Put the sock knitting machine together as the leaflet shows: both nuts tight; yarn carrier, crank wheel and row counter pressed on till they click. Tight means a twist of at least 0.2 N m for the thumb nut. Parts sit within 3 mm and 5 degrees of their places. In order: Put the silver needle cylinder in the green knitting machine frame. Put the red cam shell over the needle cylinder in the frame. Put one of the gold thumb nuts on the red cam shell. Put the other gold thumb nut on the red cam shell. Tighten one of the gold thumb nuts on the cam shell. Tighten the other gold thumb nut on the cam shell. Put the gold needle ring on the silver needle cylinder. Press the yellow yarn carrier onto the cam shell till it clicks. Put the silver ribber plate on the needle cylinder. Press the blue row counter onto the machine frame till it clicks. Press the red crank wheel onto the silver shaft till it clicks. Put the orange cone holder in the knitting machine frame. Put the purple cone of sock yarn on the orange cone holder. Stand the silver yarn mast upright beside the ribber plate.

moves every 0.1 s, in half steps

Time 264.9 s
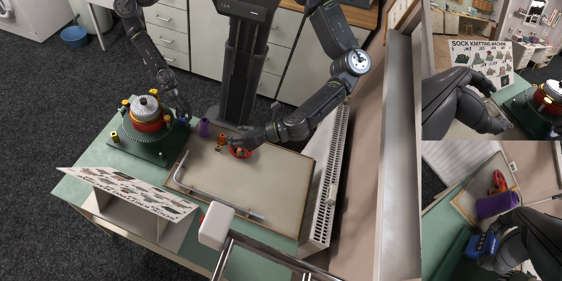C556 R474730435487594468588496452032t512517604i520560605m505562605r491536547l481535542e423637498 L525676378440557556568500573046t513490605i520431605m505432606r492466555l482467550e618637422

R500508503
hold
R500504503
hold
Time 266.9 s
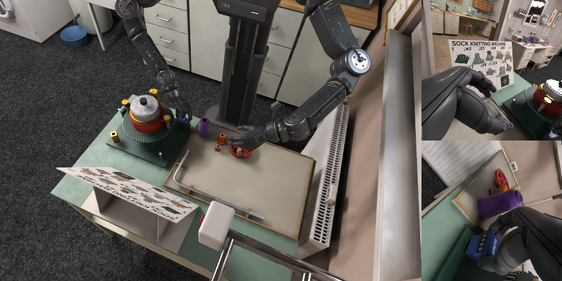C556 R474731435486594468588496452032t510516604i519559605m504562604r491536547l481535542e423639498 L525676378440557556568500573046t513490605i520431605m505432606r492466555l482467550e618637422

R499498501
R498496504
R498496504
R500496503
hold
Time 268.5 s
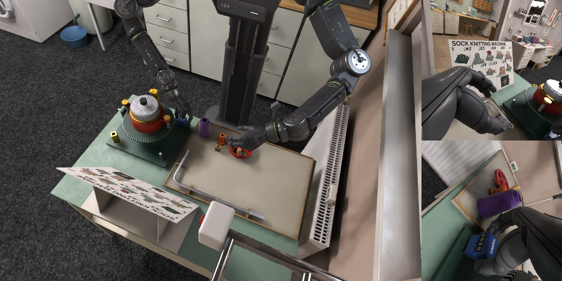C556 R474731435486594468588497452046t512510605i520567605m505569605r491534551l482534546e423638498 L525676378440557556568500573046t513490605i520431605m505432606r492466555l482467550e618637422

Rt500501500l501498503
Rr500500502l501499502
Rl501499502
hold
R501492504r500500502l500500501
R503478506
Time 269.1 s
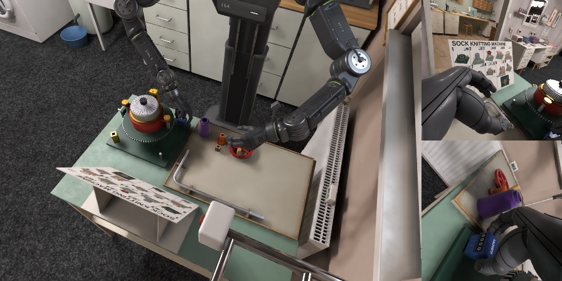C556 R474730435486594468588497452044t512510605i520567605m505568605r491534554l482532549e423638498 L525676378440557556568500573046t513490605i520431605m505432606r492466555l482467550e618637422

R502462509
R504448510l500501501
R505444512
R505444512
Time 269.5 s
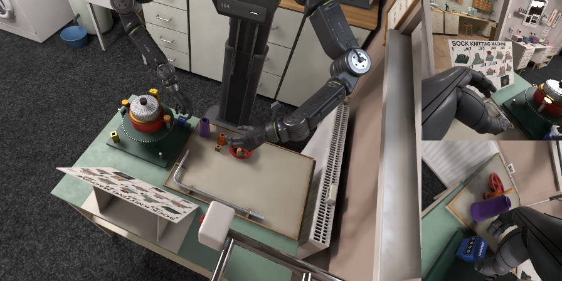C556 R474723437486594468588497452044t512510605i520567605m505568605r491534555l482533550e420632499 L525676378440557556568500573046t513490605i520431605m505432606r492466555l482467550e618637422

R504456510
hold
hold
R501498501
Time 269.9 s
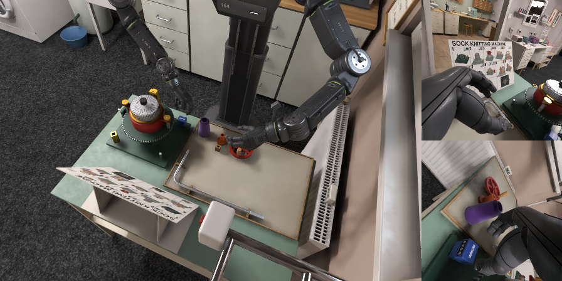C556 R475717438486594468588497452044t512510605i520567605m505568605r491534555l482533550e418628500 L525676378440557556568500573046t513490605i520431605m505432606r492466555l482467550e618637422

hold
hold
R495486491503508494500
R488472484505518487500
R482458478508528482500
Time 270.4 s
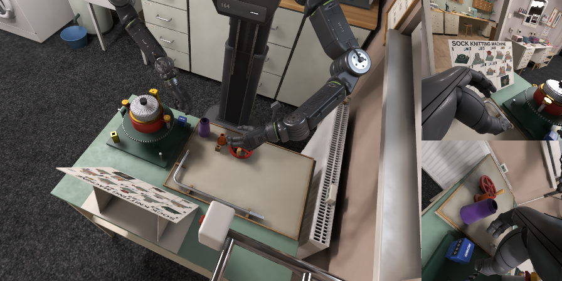C556 R474715436488595471584494447044t512510605i520567605m505568605r491534555l482533550e418627500 L525676378440557556568500573046t513490605i520431605m505432606r492466555l482467550e618637422

R482454478509532478500
R482450478511536474500
R484448480510536472500
R484446480510538472500
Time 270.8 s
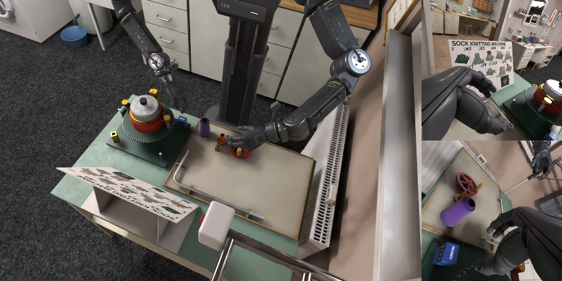C556 R471706432498598479570486430044t512510605i520567605m505568605r491534555l482533550e416623502 L524676378440557556568500573046t513490605i520431605m505432606r492466555l482467550e618637422

R484446480510536472500
R482446481510536472500
R484446482510536472500
R484444482507538472500
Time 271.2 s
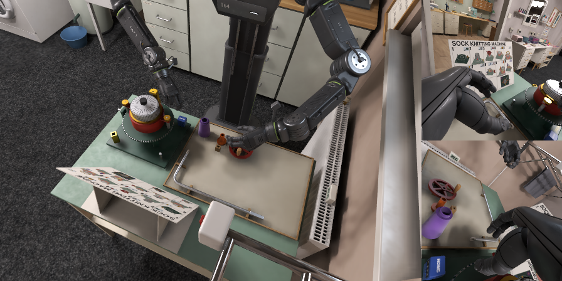C556 R469698429509598483552481417044t512510605i520567605m505568605r491534555l482533550e414619505 L524676378440557556568500573046t513490605i520431605m505432606r492466555l482467550e618637422

R484444482507538472500
R484444482505538470500
R484444482504536472500
R484444482504536472500
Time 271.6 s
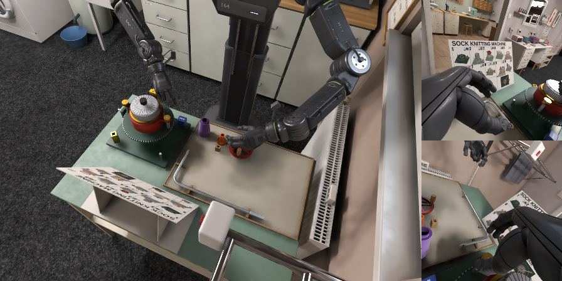C556 R466688425523596483526478406044t512510605i520567605m505568605r491534555l482533550e413618510 L524676378440557556568500573046t513490605i520431605m505432606r492466555l482467550e618637422

R484444482504536472500
R484444482504538472500
R485444484503538470500
R485444484501538472500
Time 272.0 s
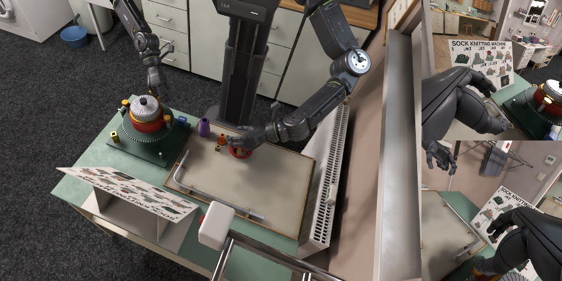C556 R463678422535591479500478403044t512510605i520567605m505568605r491534555l482533550e412618515 L524676378440557556568500573046t513490605i520431605m505432606r492466555l482467550e618637422

R485444484501536472500e498498515
R484444482500536470500e498496513
R485444484500536470500
R485446484500538470500
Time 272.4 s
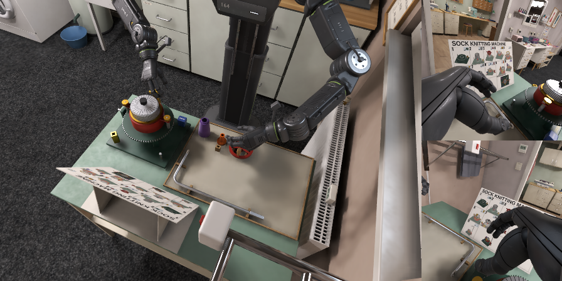C556 R461669419544585472478480404044t512510605i520567605m505568605r491534555l482533550e412618518 L524676378440557556568500573046t513490605i520431605m505432606r492466555l482467550e618637422

R485446484498538472500
R486446485497538470500
R486446485495536472500
R486448485495536472500
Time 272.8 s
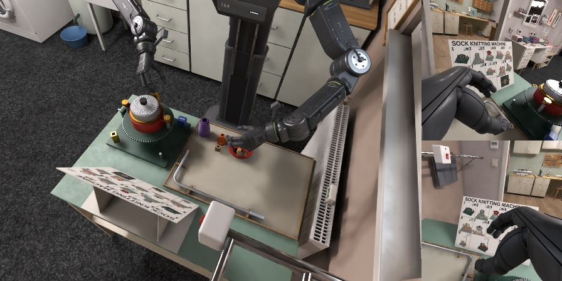C556 R458659415551575459452486413044t512510605i520567605m505568605r491534555l482533550e412618519 L524676378440557556568500573046t513490605i520431605m505432606r492466555l482467550e618637422

R486448485495536472500
R486452485495538472500
R486454485495536472500
R488458487495532474500
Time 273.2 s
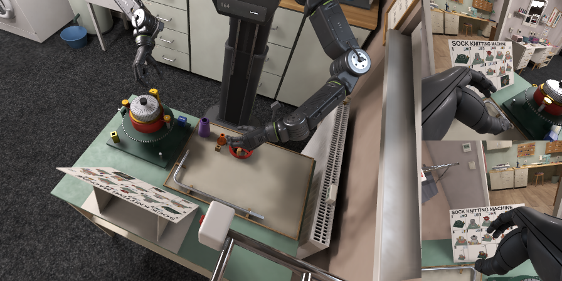C556 R456651412553567448435493425044t512510605i520567605m505568605r491534555l482533550e412619519 L524676378440557556568500573046t513490605i520431605m505432606r492466555l482467550e618637422

R488462487494528479500
R489466485495524483500
R489472485496520487500
R493482490498512491500e501496486
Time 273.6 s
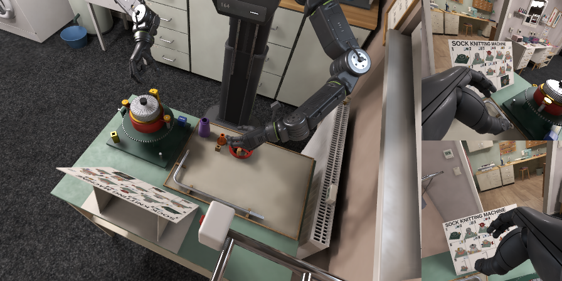C556 R454645409551559437423500437044t512510605i520567605m505568605r491534555l482533550e413620518 L524676378440557556568500573046t513490605i520431605m505432606r492466555l482467550e618637422

hold
hold
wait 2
R500502503 L501502501
R501512501e500514497 L501512501e496516498
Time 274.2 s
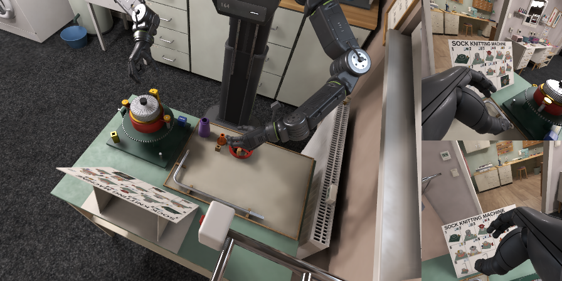C556 R453644408551558436422500438044t512510605i520567605m505568605r491534555l482533550e412619517 L524676378440557556568500573046t513490605i520431605m505432606r492466555l482467550e618637422

R501526501e500530497 L500526503e496530498
R501542501e500544497 L500544503e496546498
R501556501e501554499 L500556503e494556500
R500560503e501556499 L501560501e494558500
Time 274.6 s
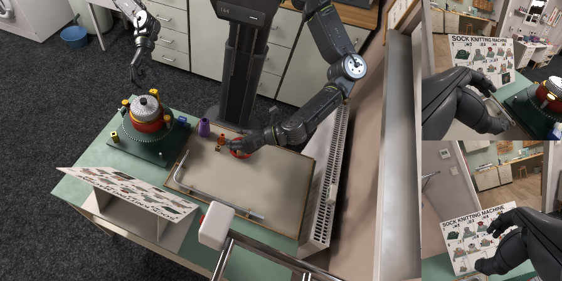C556 R453651408551558436422500438044t512510605i520567605m505568605r491534555l482533550e412626517 L524683378440557556568500573046t513490605i520431605m505432606r492466555l482467550e618644422

R500560503e501558499 L501558501e494558500
R500554503e501554499 L501554501e496554498
R503550503e500552497 L500550503e496554498
R503548503e500552497 L500548503e496552498
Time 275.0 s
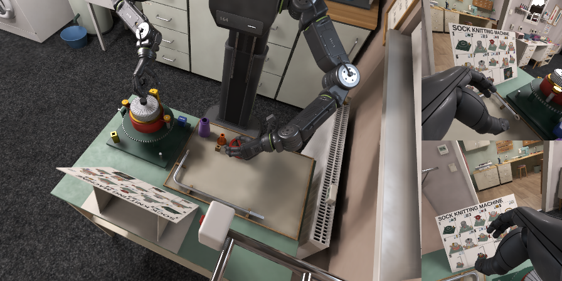C556 R453661408551558436422500438044t512510605i520567605m505568605r491534555l482533550e413635517 L525693378440557556568500573046t513490605i520431605m505432606r492466555l482467550e618653422

R501548501e500550497 L500548503e497550500
R501546501e500550497 L501546501e497548497
R501548501e500550497 L501548501e497550497
R500548503e500552497 L501548501e499552499
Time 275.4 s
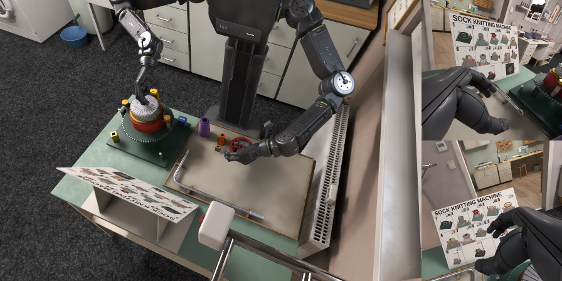C556 R454669408551558436422500437044t512510605i520567605m505568605r491534555l482533550e413644517 L524701378440557556568500573046t513490605i520431605m505432606r492466555l482467550e618662422

R500546503e500552497 L501546504e499552499
R500538503e499548499 L500536503e500546497
R501522501 L501522501
hold
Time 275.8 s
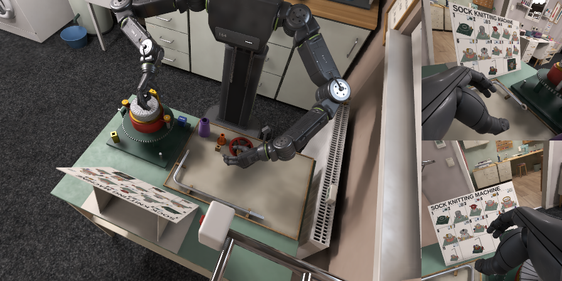C556 R453676408551558436422500438044t512510605i520567605m505568605r491534555l482533550e412652517 L524708378440557556568500573046t513490605i520431605m505432606r492466555l482467550e618670422

hold
hold
hold
R527508500503492506500t500499500i500502500m500501500 L513490499500490500500
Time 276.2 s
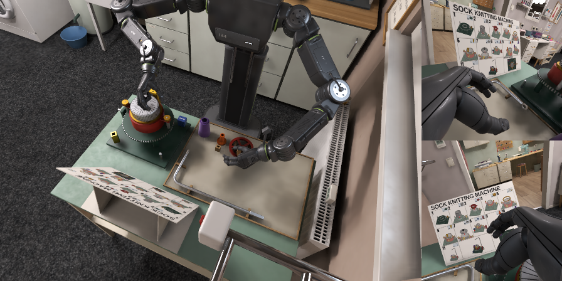C556 R454676408551558436422500438044t512510605i520567605m505568605r491534555l482533550e412652517 L525708378440557556568500573046t513490605i520431605m505432606r492466555l482467550e618670422

R551514496504486513500t500494500i500507500m500507500 L527478494500478500500
R571518494505476520500t500488500i500513500m500512500 L539466492499466501500
R575522493506470527500t500484500i500516500m500516500 L543460490500458500500
R575524493506464530500 L541454492500454500500
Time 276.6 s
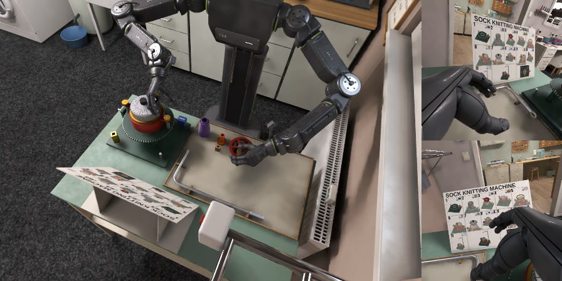C556 R465680407552566446432493427074t512496605i520583606m505582605r491534555l482533550e414654511 L530703375430558542552500586046t513490605i520431605m505432606r492466555l482467550e627665425

R571526494506462530500 L539452492500452500500
R565526494506464530500e510500452 L537454493500454500500
R561526495505468528500e512496451 L536454494500458503500
R561526495505468528500 L533454497500458503500
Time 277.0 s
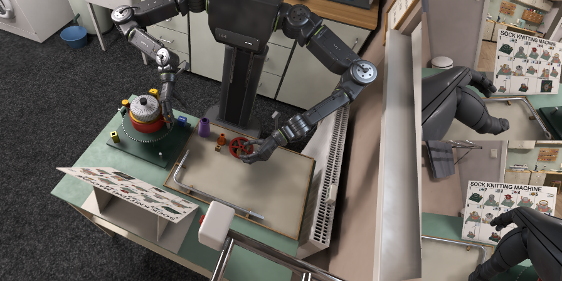C556 R476685406549577459451485414080t512493604i520586605m505585605r491534555l482533550e416654502 L537695373421558522527500596046t513490605i520431605m505432606r492466555l482467550e636654428

R564528496503466530500 L533452497500456503500
R568528494504464531500 L534450493500452500500
R568530494503464533500 L537448490500450500500
R568532494503464533500 L536448489499450501500
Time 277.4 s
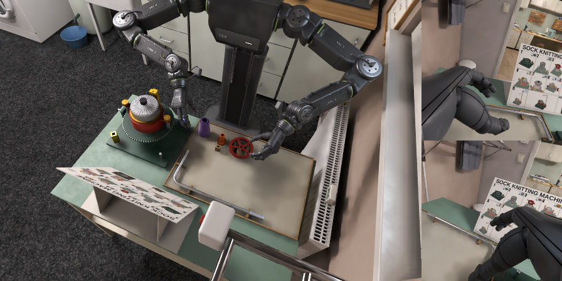C556 R488691405541586470473480406080t512493604i520586605m505585605r491534555l482533550e419654493 L543687371418558500500499600046t513490605i520431605m505432606r492466555l482467550e642653433

R570534496502462531500 L536450489499452501500
R570534496502462531500e534490436 L533454491499454501500
R570534496502462531500 L531460493499458501500
R570534496500464533500 L527466494499464501500
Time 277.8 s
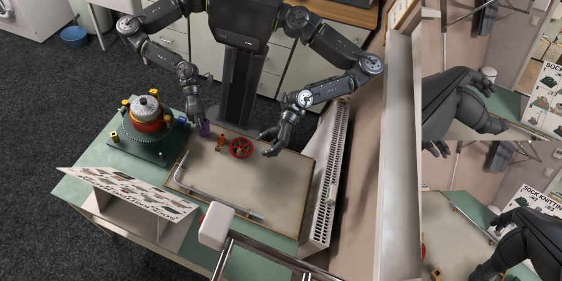C556 R499697404530593479499479402080t512493604i520586605m505585605r491534555l482533550e424653482 L549679369421557478473500596046t513490605i520431605m505432606r492466555l482467550e644652436

R570534496500464533500 L526472493500472500500
R570534496499464531500 L520480495500482500500
R570536496499464531500 L511490498500490500500
R571536497497464532500e558488439
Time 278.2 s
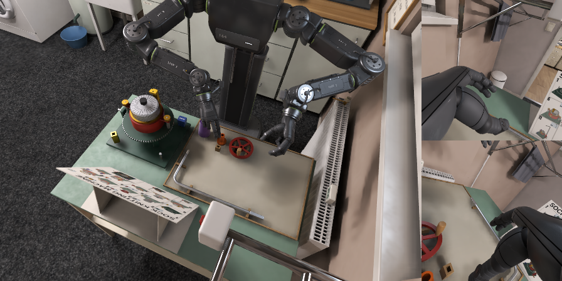C556 R511704403515598484524480405080t512493604i520586605m505585605r491534555l482533550e433652472 L552676367424557470463500593046t513490605i520431605m505432606r492466555l482467550e644651436

R571538497497464532500e562488440 L500498503
R569538499497462532500e566486442
R569540499496462531500e570492446
R569538499494462532500e573492449
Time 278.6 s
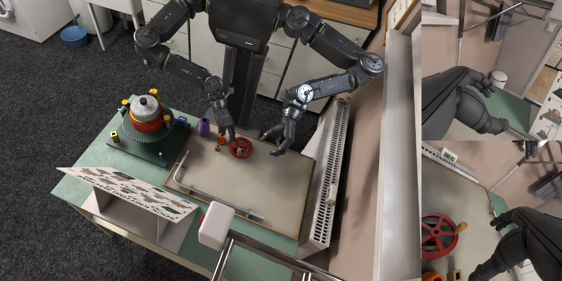C556 R523711402499599484548486413080t512493604i520586605m505585605r491534555l482533550e444650462 L552676367424557470463500593046t513490605i520431605m505432606r492466555l482467550e644651436

R571540497493464531500e578494452
R571542497493464531500
R571544497495464530500
R569548499493466528500
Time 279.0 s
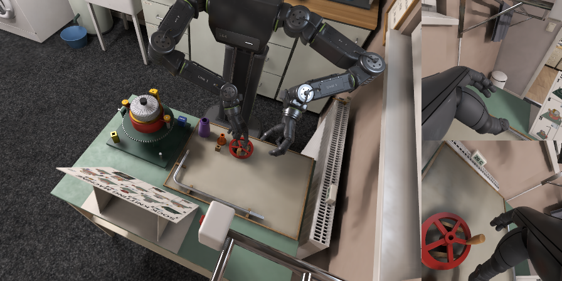C556 R535719401485597479567494426080t512493604i520586605m505585605r491534555l482533550e457650454 L552676367424557470463500593046t513490605i520431605m505432606r492466555l482467550e644651436

R568552500493470525500e580532478
R558554501495478518500e565554491
R542556502497488511500e548570505
R525544501e526560511
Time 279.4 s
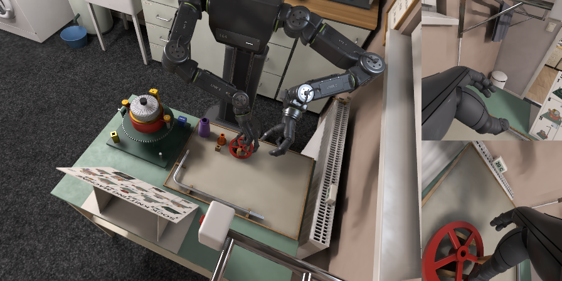C556 R544728400478594474576500435080t512493604i520586605m505585605r491534555l482533550e469657451 L552676367424557470463500593046t513490605i520431605m505432606r492466555l482467550e644651436

R510528502
hold
hold
hold
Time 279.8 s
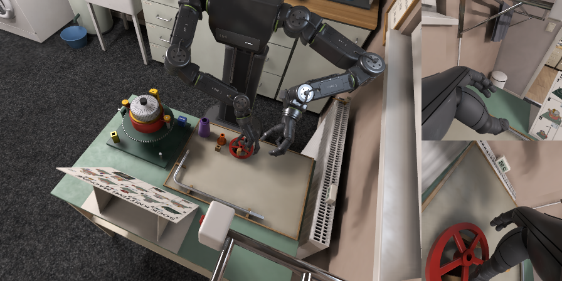C556 R545730400478594474576500435080t512493604i520586605m505585605r491534555l482533550e471662452 L552676367424557470463500593046t513490605i520431605m505432606r492466555l482467550e644651436

R500510503
R501520504e504528510
R501530504499498499500e502536514
R500532506e504540516
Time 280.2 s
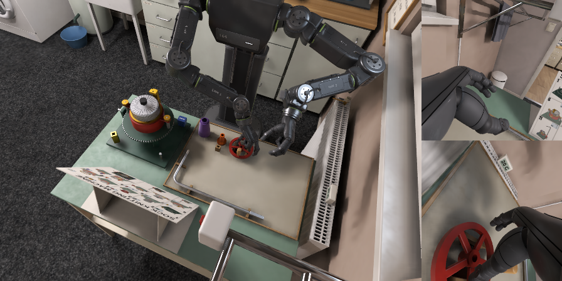C556 R545734401478594474577500436080t512493604i520586605m505585605r491534555l482533550e471665453 L552676367424557470463500593046t513490605i520431605m505432606r492466555l482467550e644651436

R498530504e505536514
R499524501e505532514
R499516501500500500500e505522509
hold
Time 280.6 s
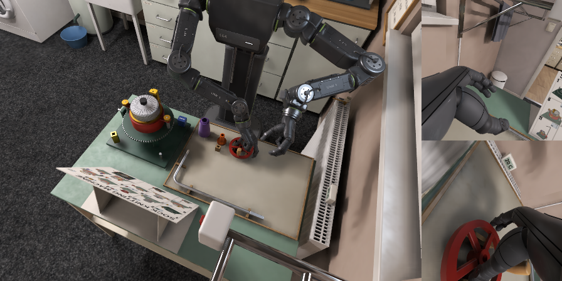C556 R545738401478594474577500436080t512493604i520586605m505585605r491534555l482533550e472670456 L552676367424557470463500593046t513490605i520431605m505432606r492466555l482467550e644651436

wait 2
Rt500503500i500498500m500497500
Rt500505500i500495500m500495500
Rt500505500m500495500
Rt500505500i500496500m500495500
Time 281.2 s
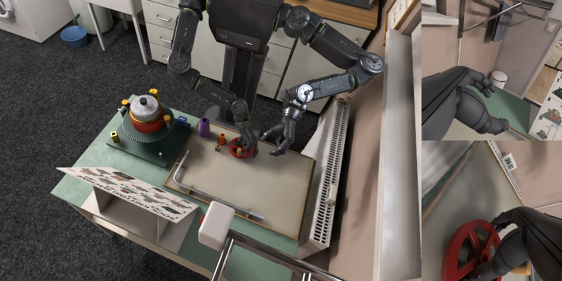C556 R545738401478594474577500436073t512496604i520582606m505582605r491534555l482533550e472671456 L552676367424557470463500593046t513490605i520431605m505432606r492466555l482467550e644651436

Rt501506500i500496500m500495500
Rt500505500i500496500m500495500
Rt501500500i500496500m500495500
Ri500496500m501500500
Rt500509501i500498500m500497500
Rt501523499i499492500m500491499r500500498l501500498
Rt502535496i499486500m499485498
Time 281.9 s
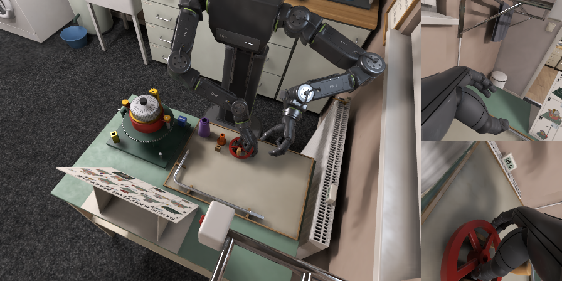C556 R545738400478594474577500436063t512501604i520576605m505577605r491534555l482533550e472671456 L552676367424557470463500593046t513490605i520431605m505432606r492466555l482467550e644651436

Rt502536494i499484499m500483497r500500498
Rt502535494i499482499m500481497r500500498l501500498
Rr500500498
Ri499482499r500500498l500500498
Rr500500498l500500498
hold
Rr500500498l500500498
hold
Rr500501498l500501498
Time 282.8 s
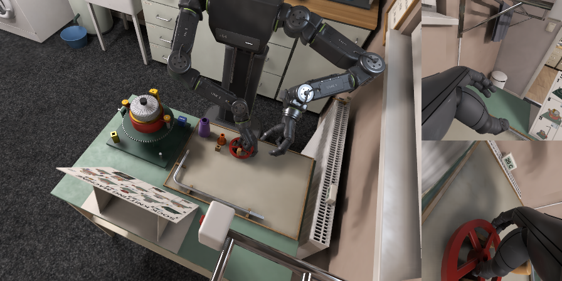C556 R545738401478594474577500436060t512504605i520576605m506576605r492534550l482533545e472671456 L552676367424557470463500593046t513490605i520431605m505432606r492466555l482467550e644651436

R500496503
R500480503e494502503
R500460503e487502504
R497430503r500501499l500501500
R493404504
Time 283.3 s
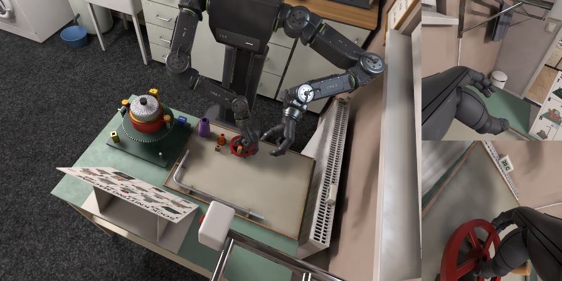C556 R545733401479594474577500436059t513504605i520576605m506576605r492535548l482534543e470671456 L552676367424557470463500593046t513490605i520431605m505432606r492466555l482467550e644652436

R486386505501502499500
R480382508
R477390508501502499500
R477404508e466442493
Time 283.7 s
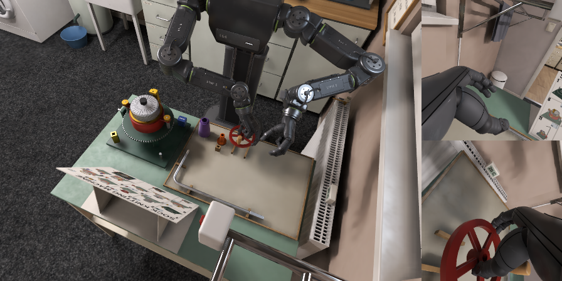C556 R543717401479594474576499435059t513504605i520576605m506576605r492536547l482535543e464662454 L552676367424557470463500593046t513490605i520431605m505432606r492466555l482467550e644651436

R478420509500500497500
R480436508
R487458507
hold
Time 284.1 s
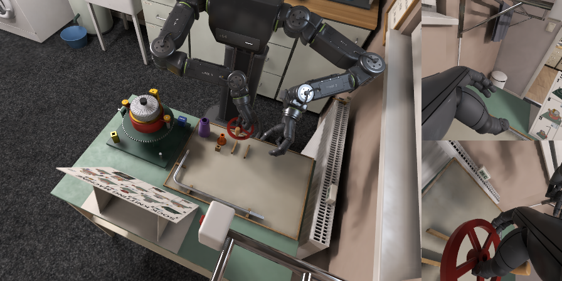C556 R539704402481595474576498435059t513504605i520576605m506576605r492536547l482535543e459655454 L552676367424557470463500593046t513490605i520431605m505432606r492466555l482467550e644651436

hold
hold
hold
B500496500
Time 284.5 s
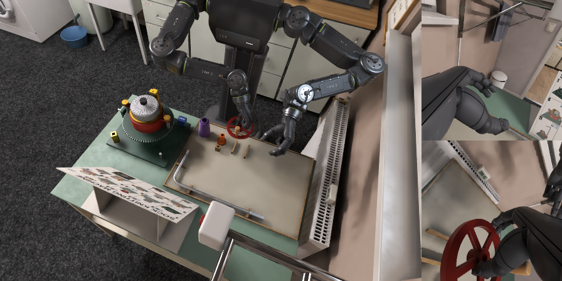C556 R539702402480595474576498435059t513504605i520576605m506576605r492536547l482535543e459655454 L552676367424557470463500593046t513490605i520431605m505432606r492466555l482467550e644651436

B500486500
R496496504500502500500 B500471500
R491496505 B499457499
B499446499
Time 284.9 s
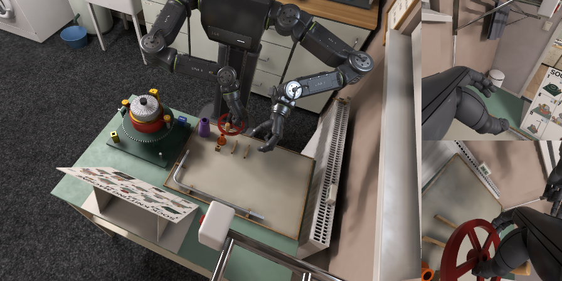C556 R527703407480595475575498434059t513504605i520576605m506576605r492536547l482535543e449655459 L540677372423557470463500593046t513490605i520431605m505432606r492466555l482467550e634652440

B499440499
B500439499
B500443499
B500451499
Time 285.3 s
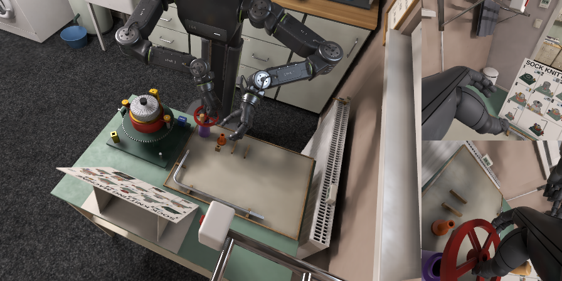C556 R505702416480595475575498434059t513504605i520576605m506576605r492536547l482535543e426655468 L518676381424557470463500593046t513490605i520431605m505432606r492466555l482467550e611651450

B499463500
B499478500
Rt500534493i499482499r500501499
hold
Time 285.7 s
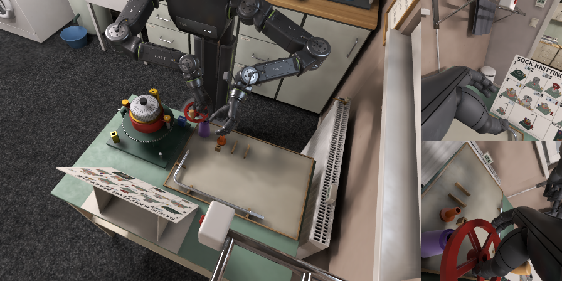C556 R496702421480595475575498434059t513504605i520576605m506576605r492536547l482535543e417655473 L508676386424557470463500593046t513490605i520431605m505432606r492466555l482467550e602651454

hold
hold
hold
hold
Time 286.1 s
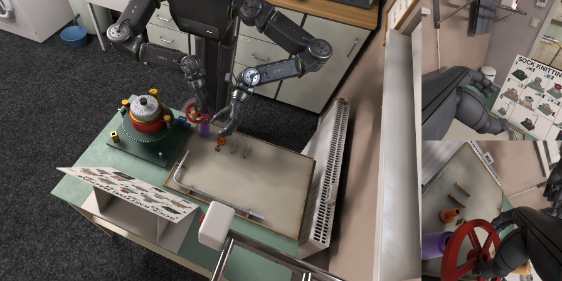C556 R497703420480595475575498434059t513504604i520576605m506576605r492536547l482535543e417655473 L510676385424557470463500593046t513490605i520431605m505432606r492466555l482467550e602651454

hold
hold
R500476503
R494452505
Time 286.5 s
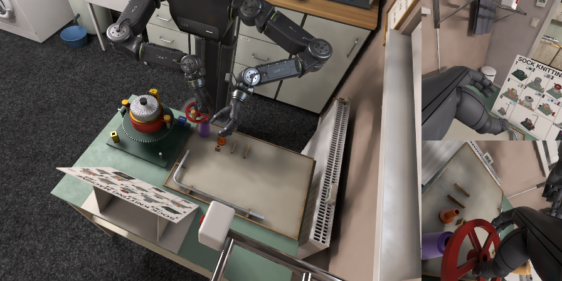C556 R497701420480595475575498434059t513504604i520576605m506576605r492536547l482535543e417654472 L510676385424557470463500593046t513490605i520431605m505432606r492466555l482467550e602651454

R481420506
R467402509502504496500
R446392512505510487500
R424396515508516476500e422460536
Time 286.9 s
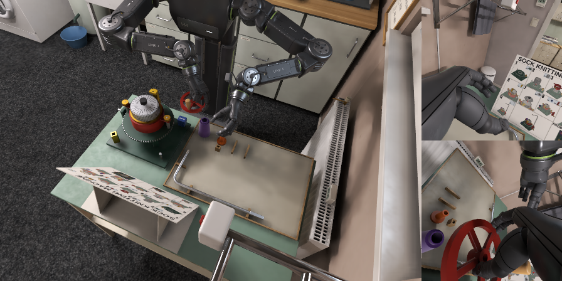C556 R491685422483596477573496432059t513504604i520576605m506576605r492536547l482535543e411647473 L509676385423557470464500593046t513490605i520431605m505432606r492466555l482467550e602651454

R409410519510522469500e409472552
R402426520514526465500
R403440522516528464500
R404452520514528462500
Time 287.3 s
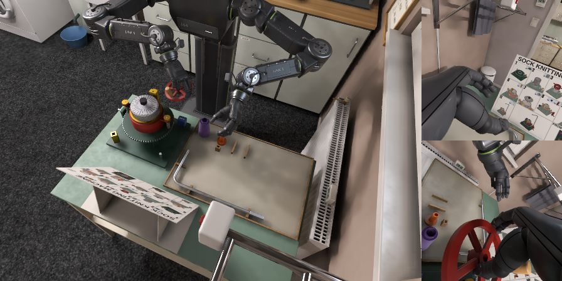C556 R475673425501599485560488421059t512504604i520576605m506576605r492536547l482535543e396644483 L509676385423557470464500593046t513490605i520431605m505432606r492466555l482467550e602651454

R406460519514528462500
R406468519514528462500
R404472520516528464500
R404478520516526464500
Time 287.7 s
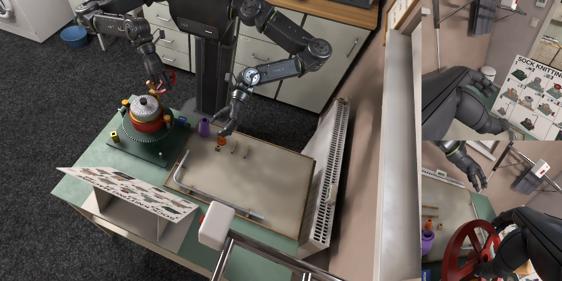C556 R462668428519598491545483413059t512504604i520575605m506576605r492536547l482535543e384647496 L509676385423557470464500593046t513490605i520431605m505432606r492466555l482467550e602651454

R406482522516526464500
R407486520514526462500t503534494m499481497e454506586
R407488520514528462500
R409490519516528464500
